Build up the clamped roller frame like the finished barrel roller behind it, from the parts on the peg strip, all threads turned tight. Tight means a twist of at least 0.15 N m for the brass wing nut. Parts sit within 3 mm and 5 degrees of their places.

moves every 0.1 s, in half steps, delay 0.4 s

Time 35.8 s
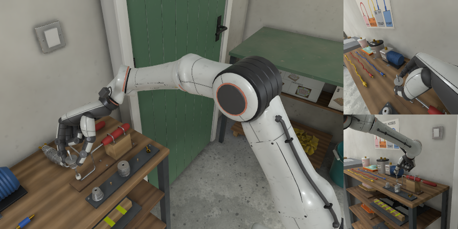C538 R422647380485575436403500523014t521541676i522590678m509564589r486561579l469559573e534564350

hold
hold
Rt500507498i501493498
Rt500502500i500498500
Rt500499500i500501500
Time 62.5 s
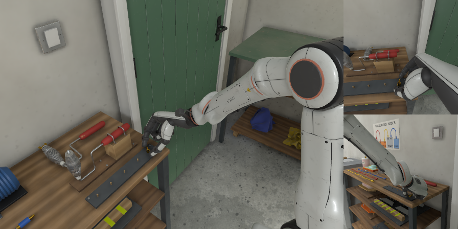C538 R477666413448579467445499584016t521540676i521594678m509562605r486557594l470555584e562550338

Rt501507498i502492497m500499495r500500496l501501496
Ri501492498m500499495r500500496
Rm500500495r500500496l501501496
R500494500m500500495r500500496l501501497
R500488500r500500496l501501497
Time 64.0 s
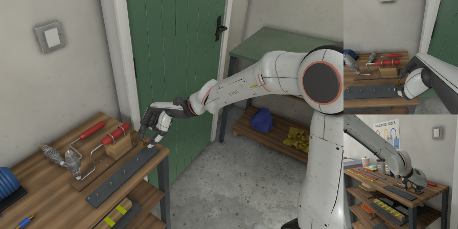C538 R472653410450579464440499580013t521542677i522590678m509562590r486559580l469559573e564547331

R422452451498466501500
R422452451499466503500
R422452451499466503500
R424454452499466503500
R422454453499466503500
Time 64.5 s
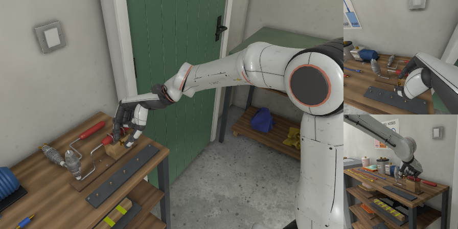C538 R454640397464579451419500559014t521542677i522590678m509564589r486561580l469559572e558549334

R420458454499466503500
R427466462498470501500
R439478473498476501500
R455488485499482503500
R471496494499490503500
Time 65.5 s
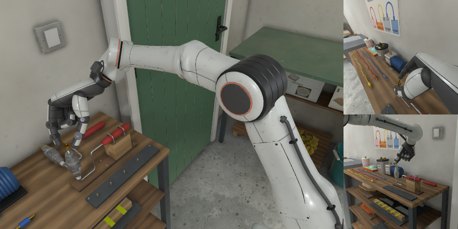C538 R422625379491579440401500514014t521542677i522590678m509564589r486561580l469559572e535562347

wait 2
R502500499
R502504499
R501508497
R501510497
R501510497
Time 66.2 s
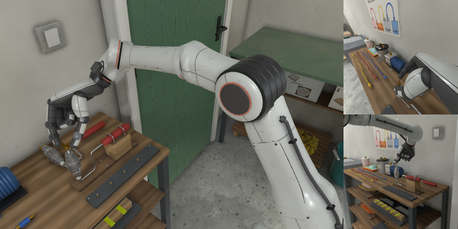C538 R422625379491579440401500515014t521542677i522590678m509564589r486561580l469559572e536562347

R504508499
R504508499
R502508499
R502508499
R502508499
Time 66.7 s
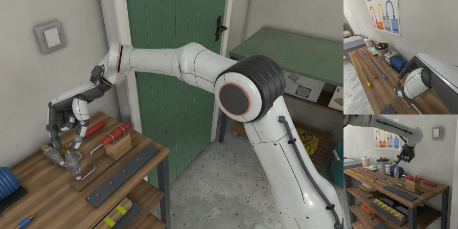C538 R422628379491579439401500515014t521542677i522590678m509564589r486561580l469559572e535562347

hold
Rt501505499
Rt501502500i500496499m500500502r500500501l501499502
Ri500497499m500499504r500499503l501499503
Rt500502499m500499505r500499504l501499504
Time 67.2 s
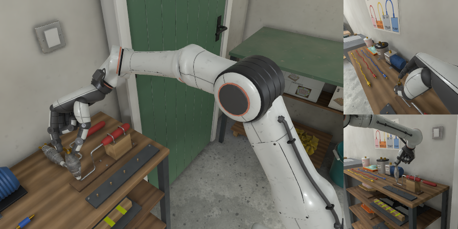C538 R422630379491579439401500515014t521542677i522590678m509564589r486561580l469559572e535563348

Rm500499505r500499504l501499503
hold
hold
Rt500502500i500497499l500500501
Rt500501500i500499500l500501500
Rt500499500i500501500m500500499l500500499
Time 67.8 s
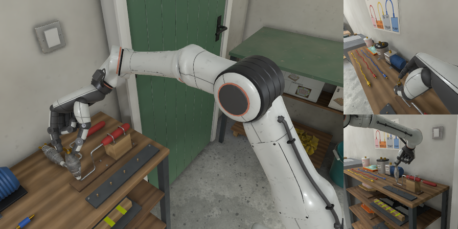C538 R422631379491579440401500515014t522541676i522590678m510562595r486559585l470558576e535563348

Rt500499500i500502500l500500499
Rt500498500i500502500
Rt500497500i500503500
Rt500494500i500506500m500500502r500499501l501499502
Rt500493500i500508500m500500503r500500503l501498504
Rr500501504l501499506
Rm499500508r499501504l501499505
R501498497504500501500r499500503
R502492493516500497500m499500503r500499502l500500502
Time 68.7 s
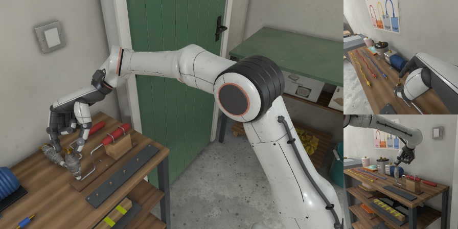C538 R422631379491579440401500515024t521535676i522598678m510562596r486558587l470556578e535563347

R503486489528500495500i499500500m500500502r500499502
R503486489534500496500m500500502l500500501
R503492489534500496500r500499502
R505494482534500496500
R509494474536500495500i500499500
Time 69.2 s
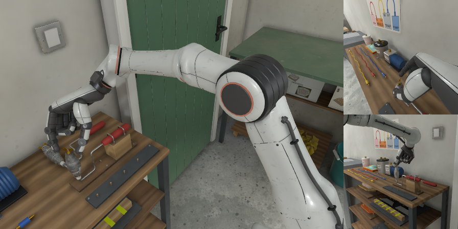C538 R422630379492585449401500515028t521532676i522602678m509562603r486559592l469556584e537560343

R516494472536500495500
R523496474534498496500
R523498480534498496500
R517498488532500496500
R508496500522500497500
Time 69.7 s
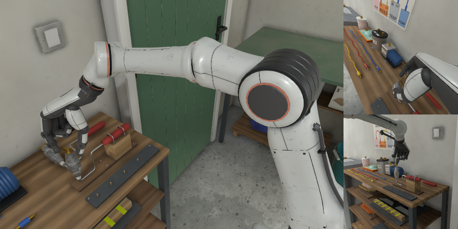C538 R424630375496598478401500515028t521532676i521602678m509562605r486558593l469555584e544552331

R499496509508498498500
R496500520500496500500
R500500525500494500500
R506498527500494500500
R514498525500494500500i499501500
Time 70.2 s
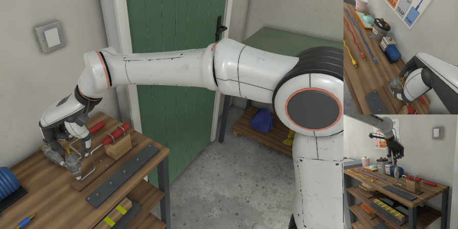C538 R427629375499600501401499514028t521532676i521601678m509562605r486558593l469555584e550549324

R523498520
R529498512500496500500
R530498501500494500500i499497499
R525500492500494500500
R520500483500494500500i500495499
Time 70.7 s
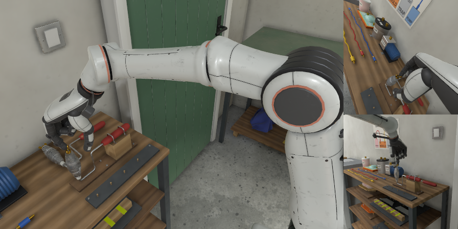C538 R429630380499600501400499509029t521532676i521603678m509562605r486558593l469555584e549550327

R514498477497494499500i501495500
R502498474497494499500i501495500
R493498471500494500500i502495500
R485500479500494500500i501499500
R479500486499492498500
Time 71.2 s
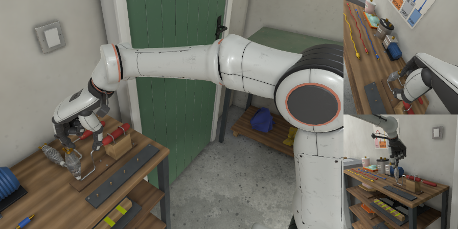C538 R435630379499600501400499504029t521532676i520603678m509562605r486558593l469555584e553548325

R476500497499492498500i500503500
R475500508500494500500i499504501
R480500517498494501500i499505501
R486498523499494503500i499506501
R498498528501496502500
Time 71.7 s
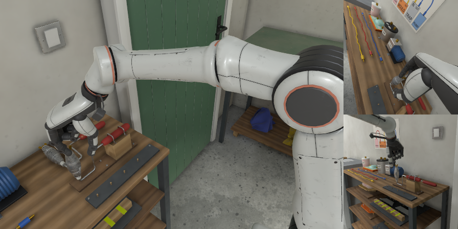C538 R430630374500600501400500498026t521532676i522596677m509562605r486558593l469555584e550549325

R507498529501496502500i499504500
R514496525500494500500
R521498519500494500500i499500500
R526498511500496500500
R530498501500496500500i499497500
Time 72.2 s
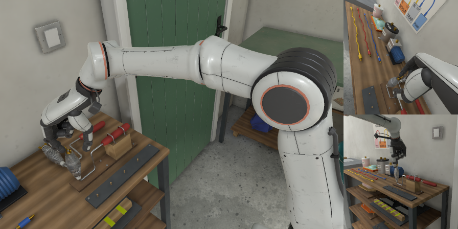C538 R427630380499600500400499493029t521532676i522603678m509562605r486558593l469555584e545551330

R527500492500494500500i499495499
R521500485500494500500i500493499
R512500477499494498500i501492499
R504500472499494498500i502493499
R494500468497492499500i502494499
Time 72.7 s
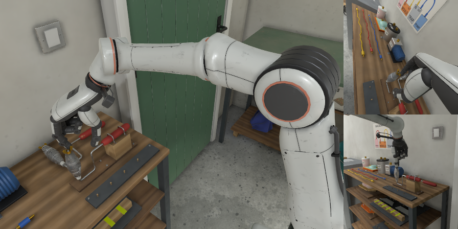C538 R433630382499600501401499487030t521532676i519606678m509562605r486558593l469555584e548551330

R485498478500492500500i501499500
R477500486500494500500
R475500495500494500500i499504501
R477500505498494501500i499505501
R479500515498494501500i499505501
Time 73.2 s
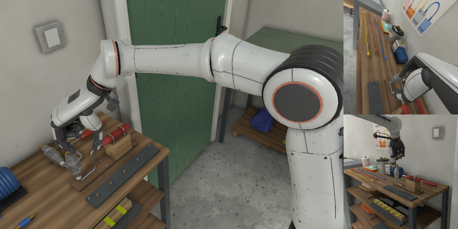C538 R433630377499600501402499482026t521532676i522596677m509562605r486558593l469555584e548550328

R487498519500496500500i499505501
R493496519500496500500i499505501
hold
R504498505
Ri499500500
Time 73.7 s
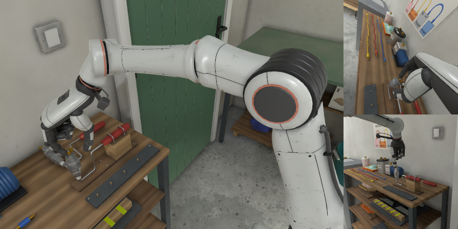C538 R426630378500600500403500476028t521532676i522601678m509562605r486558593l469555584e542553332

hold
Ri499498499
hold
Ri500497499
hold
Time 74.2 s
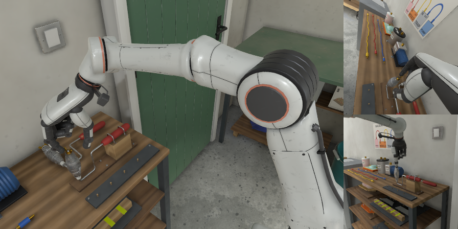C538 R427630379499600500403499476030t521532676i521604679m509562605r486558593l469555584e541554333

hold
R502498508i500497499
R505498515500498500500
R510498520500496500500i500497500
R517498522501494502500i500497500
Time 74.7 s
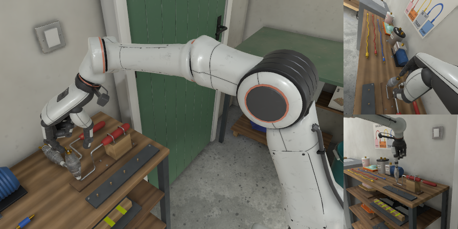C538 R426630380499600500403499476029t521532676i521603678m509562605r486558593l469555584e541554333

R524498516501494502500
R527498506500494500500
R527498498i500495500
R524498490499496498500
R517498480500494500500
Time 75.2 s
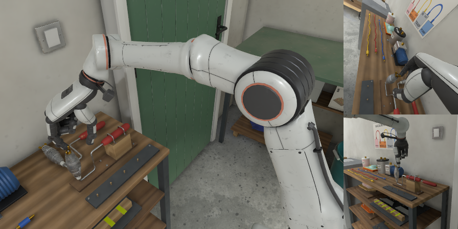C538 R429630384499600500404499472029t521532676i521603678m509562605r486558593l469555584e541554335

R509500476500492500500
R500500475499492498500
R492500475499494498500
R483500480500494500500i500501500
R477500488500494500500i500503500
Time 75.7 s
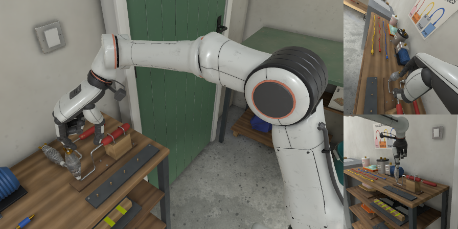C538 R434630381498600501405499467027t521532676i521598678m509562605r486558593l469555584e545552333

R477500499500494500500i500505500
R477500507500494500500i499506500
R482498516500494500500i499507500
R486498523500494500500i499506501
R496498526501496502500i499505501
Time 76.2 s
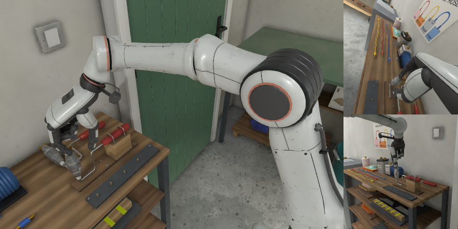C538 R429630377499600500408500462025t521532676i522596677m509562605r486558593l469555584e541554334

R505498528501496502500
R514496525500496500500i499500500
R519498519500496500500i499498500
R524498511500494500500i499496499
R528498502500494500500i500495499
